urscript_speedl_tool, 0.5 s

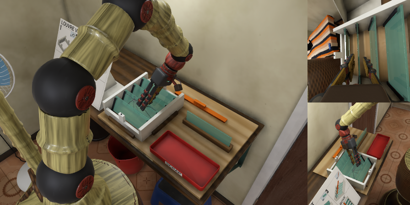R -59 766 738, -54 83 -17, 59 51 63, 29. Camera 851, -2 72 70, 100 3 0

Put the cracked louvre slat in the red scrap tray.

speedl(in_tool([0.000, 0.000, 0.000, 0.00, 0.00, 0.00]), a=5)
rq_move(255)
